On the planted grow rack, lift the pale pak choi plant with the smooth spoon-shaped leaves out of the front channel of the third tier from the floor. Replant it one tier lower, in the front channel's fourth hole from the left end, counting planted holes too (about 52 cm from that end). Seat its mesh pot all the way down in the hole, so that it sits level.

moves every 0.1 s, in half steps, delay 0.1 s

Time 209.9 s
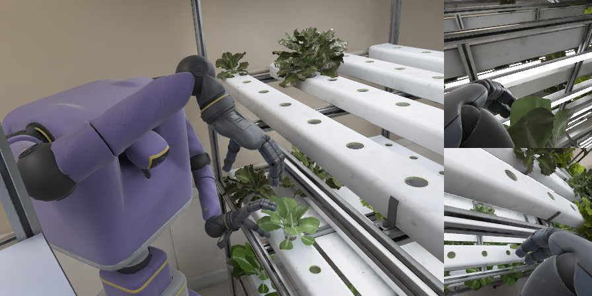C524 R504578398493600499586505449082t517489604i526592607m507592607e423556375 L516663475593520468481598506083t518517601i526409607m507409607e458647558

L498508501
L500508500
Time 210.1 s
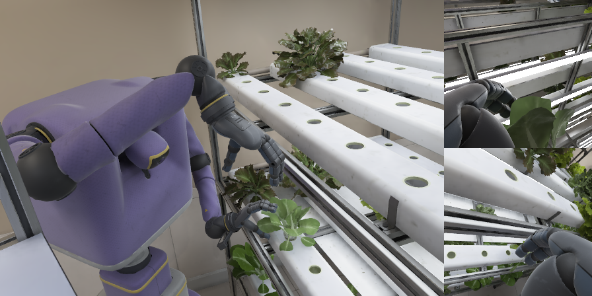C524 R504578398493600499586505449082t517489604i526592607m507592607e423556375 L516664475593520468481598506083t518517601i526409607m507409607e458647557

L500508500
L498510501
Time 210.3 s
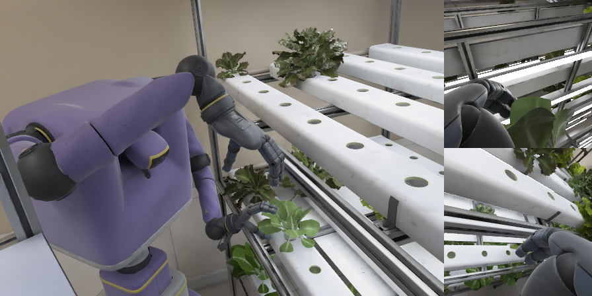C524 R504578398493600499586505449082t517489604i526592607m507592607e423556375 L516665475593520468481598506083t518517601i526409607m507409607e458647556

L498510501
L498506501
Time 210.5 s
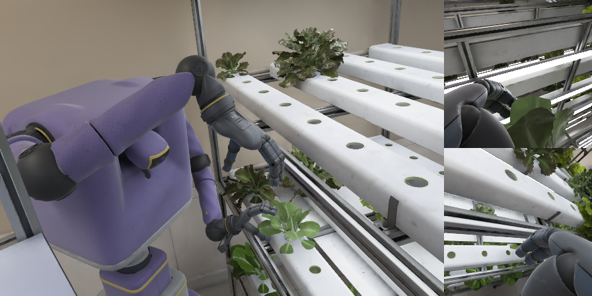C524 R504578398493600499586505449082t517489604i526592607m507592607e423556375 L516667475593520468481598506083t518517601i526409607m507409607e458647556

L498502501
L498496501
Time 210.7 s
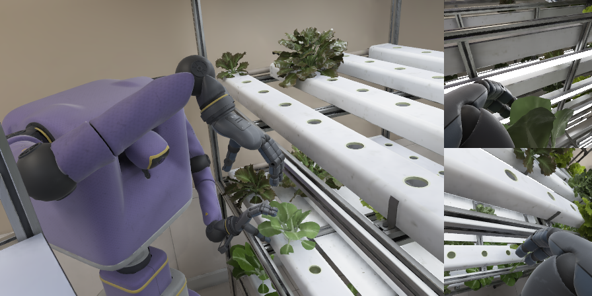C524 R504578398493600499586505449082t517489604i526592607m507592607e423556375 L516667475593520468481598506083t518516601i526409607m507409607e458647555

hold
hold
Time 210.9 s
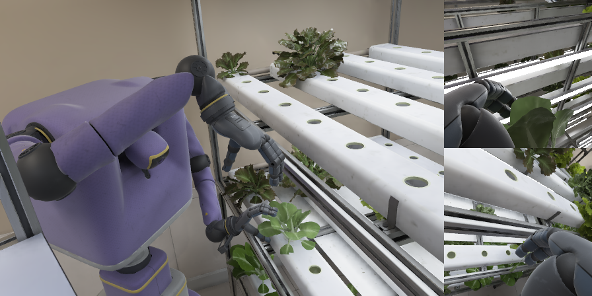C524 R504578398493600499586505449082t517489604i526592607m507592607e423556375 L516667474593520468481598506083t518516601i526409607m507409607e458647555

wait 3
L498498501i500506501m500502500
Lt499501500i500497498m500494497
Lt500510494i500484491m500486492
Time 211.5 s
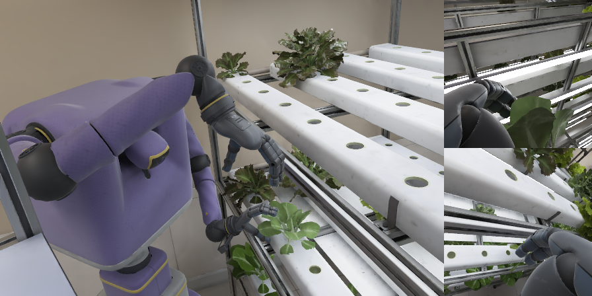C524 R504578398493600499586505449082t517489604i526592607m507592607e423556375 L516667475593520468481598506083t518516601i526409606m507409606e458647555

Lt501514490i500479486m500479486
Lt497512490
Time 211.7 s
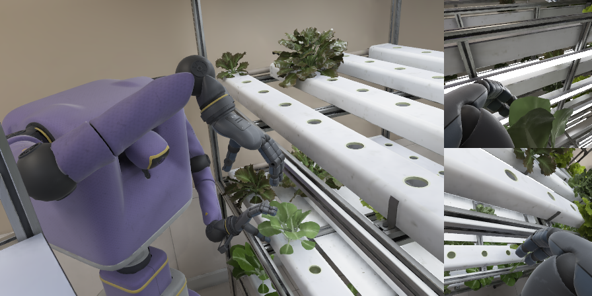C524 R504578398493600499586505449082t517489604i526592607m507592607e423556375 L516667475593520468481598506083t518519600i526404604m507404604e458647555

Lt499507494
Lt499502496
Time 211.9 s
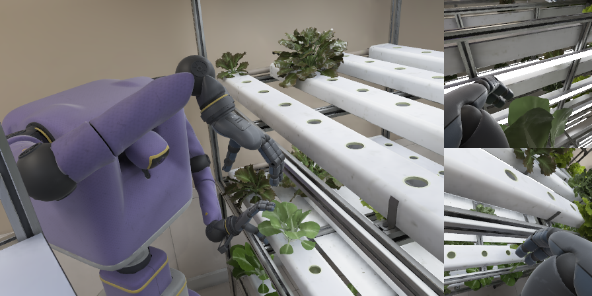C524 R504578398493600499586505449082t517489604i526592607m507592607e423556375 L516667475593520468481598506083t518529593i526390595m507390595e458647555

hold
L491498505
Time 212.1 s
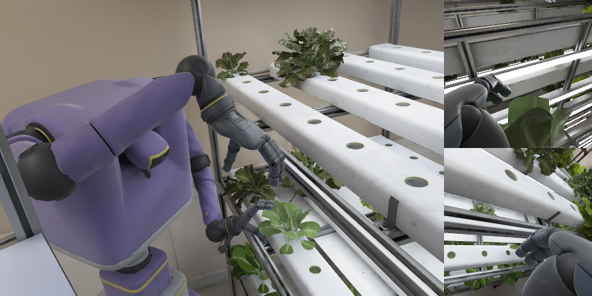C524 R504578398493600499586505449082t517489604i526592607m507592607e423556375 L516667475593520468481598506083t517531591i526388592m507388592e458647555

L470498513
L448498521
